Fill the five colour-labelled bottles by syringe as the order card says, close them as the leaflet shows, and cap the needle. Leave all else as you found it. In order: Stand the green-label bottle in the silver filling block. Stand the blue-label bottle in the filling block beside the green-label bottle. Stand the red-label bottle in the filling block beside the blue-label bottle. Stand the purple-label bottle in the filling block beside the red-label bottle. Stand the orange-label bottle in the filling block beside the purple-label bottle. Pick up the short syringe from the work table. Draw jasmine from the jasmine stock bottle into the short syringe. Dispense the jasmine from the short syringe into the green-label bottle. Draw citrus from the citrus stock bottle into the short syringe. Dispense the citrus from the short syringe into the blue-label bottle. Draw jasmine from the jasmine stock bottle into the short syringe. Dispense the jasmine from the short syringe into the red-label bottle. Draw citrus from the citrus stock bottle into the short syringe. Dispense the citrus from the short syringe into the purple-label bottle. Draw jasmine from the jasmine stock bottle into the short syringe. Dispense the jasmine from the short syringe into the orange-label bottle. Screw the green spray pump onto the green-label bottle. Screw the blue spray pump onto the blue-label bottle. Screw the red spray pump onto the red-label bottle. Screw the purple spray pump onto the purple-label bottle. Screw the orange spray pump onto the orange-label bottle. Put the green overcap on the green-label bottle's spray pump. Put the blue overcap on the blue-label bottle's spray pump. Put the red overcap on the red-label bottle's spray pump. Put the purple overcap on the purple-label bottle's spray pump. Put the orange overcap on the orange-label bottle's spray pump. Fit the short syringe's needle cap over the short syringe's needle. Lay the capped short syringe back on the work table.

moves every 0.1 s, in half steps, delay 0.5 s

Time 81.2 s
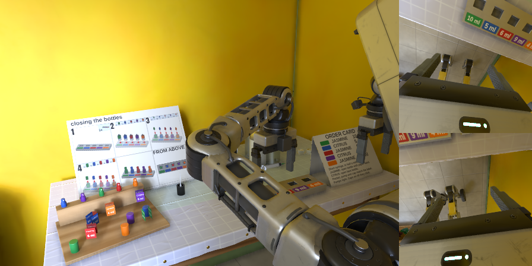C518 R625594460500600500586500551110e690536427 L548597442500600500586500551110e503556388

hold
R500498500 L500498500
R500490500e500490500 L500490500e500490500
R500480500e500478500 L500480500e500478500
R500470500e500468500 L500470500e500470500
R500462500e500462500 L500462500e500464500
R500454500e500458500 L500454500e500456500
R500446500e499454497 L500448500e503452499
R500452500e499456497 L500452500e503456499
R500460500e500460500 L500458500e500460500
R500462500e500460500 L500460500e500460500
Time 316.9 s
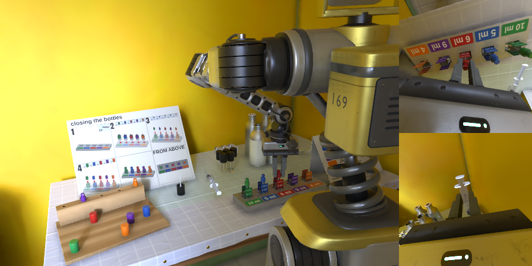C518 R634562539489502599599500511015e689560431 L563619485500600500401500514015e503526471

L502502501500608500500
L502502501500608500500
L502502501501608498500
L503502499499608497500
L503502499498608499500e506494502
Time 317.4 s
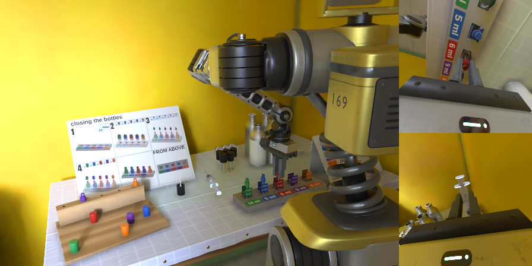C518 R634562539489502599599500511015e689559431 L563619485500600500461500592015e505523472

L503502499500608500500
L503502499501608498500
L501502498501610498500
L501502498500612500500
L500502500500610500500e511494502
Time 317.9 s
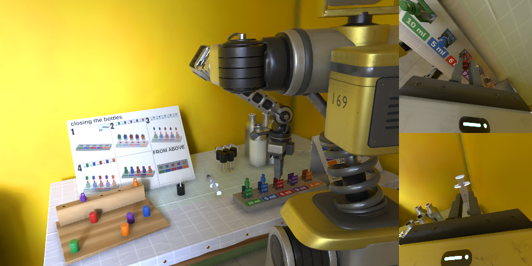C518 R634562539489502599599500511015e689559431 L563619485500600500558500582015e506521473

L502502501500610500500
L502502501500610500500
L500502500500610500500
L500502500500608500500
L500502500500574500500
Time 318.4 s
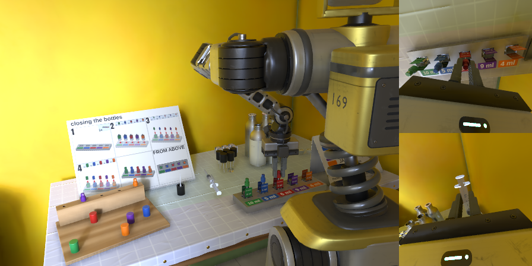C518 R634562539489502599599500511015e689560431 L563619485500600500600500494015e507520473

L500502500500532500500
hold
hold
hold
L500502500500500500510
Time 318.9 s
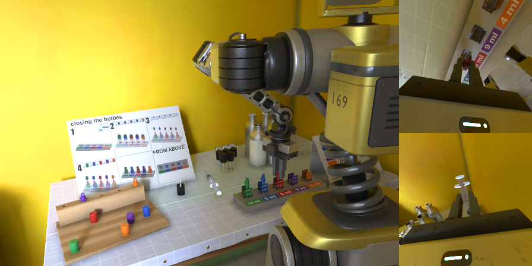C518 R634562539489502599599500511015e689559431 L563619485500600500548500412016e508518473

L500502500500500500509
hold
hold
L500494500
L498470499500498500500
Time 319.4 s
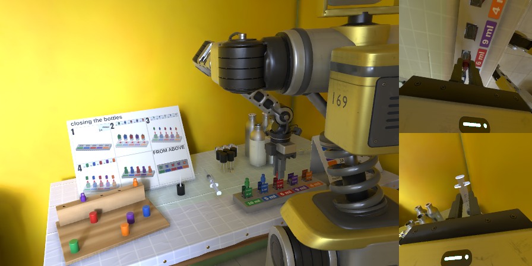C518 R634562539489502599599500511015e689559431 L563619485500600500536500407017e508518473

L489446498500490500500
L466442493500468500500e459448489
L442450489500446500500e445450482
L430458489498436499500e430466474
L429462487498432499500e419484466
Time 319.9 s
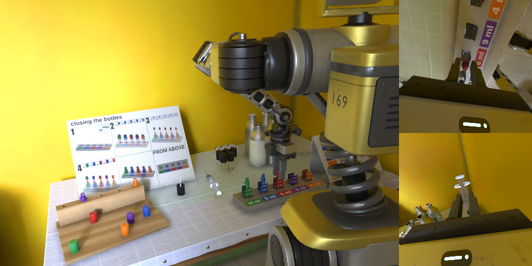C518 R634562539489502599599500511015e689559431 L563619485500600500536500407024e508518473

L429466487499432502500e419490462
L429466487499432502500e421490456
L429466487500432500500e421498449
L427466486500430500503e423496442
L427466486500430500500
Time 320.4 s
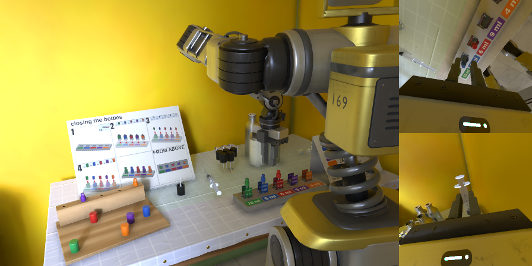C518 R634562539489502599599500511015e689559431 L550604483501600500571500429024e491506467

L429466487497432501500
L429466487497432501500e438506431
L427466486500432500500e441508423
L426466488500432500500e450504425
L429466487499432502500e458502427
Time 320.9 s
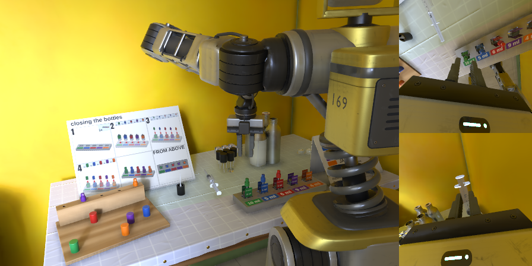C518 R634562539489502599599500511015e689560431 L532596479500600501598500481027e473505456

L429466487499432502500e463500426
L427468486499432502500
L427468486500432500500
L429472487500432500503
L429482487499432502500
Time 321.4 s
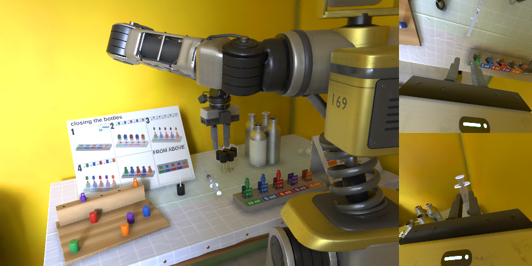C518 R634562539489502599599500511015e689560431 L512586476501600500590499544027e457505436

L427492489499434502500
L427502489500434500500
L426512488500432500500
L427522486499432502500
L429528487499432502500
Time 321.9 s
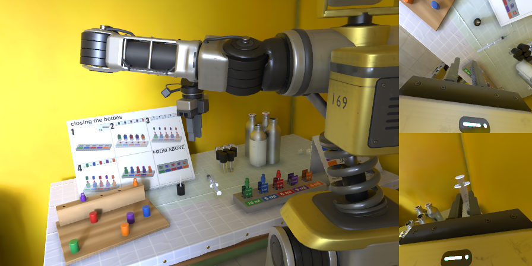C518 R634562539489502599599500511015e689560431 L490577472501600500538499593030e448509413

L429532487500432500500
L429534487500432500500
L427536486500432500500
L427536486500432500500
L427534486499432502500
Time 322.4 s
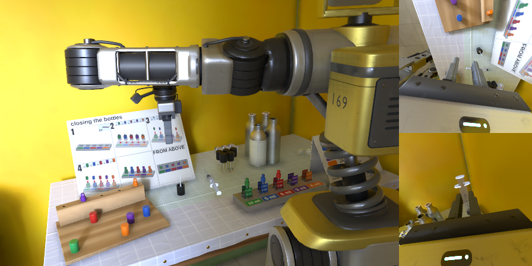C518 R634562539489502599599500511015e689560431 L472579469500600500481500598030e447514402

L429534487499432502500
L429534487502432501500
L427534486502432501500
L427534486500432500500
L427534489499434502500
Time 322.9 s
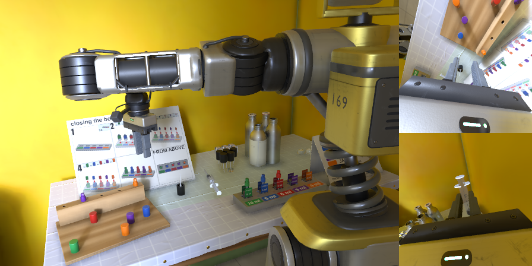C518 R634562539489502599599500511015e689560431 L452588465501600500425501566030e447518395

L427534489499434502500
L429534487500432500500
L427534486502432501500
L429534487501434503500
L439530490499442502500
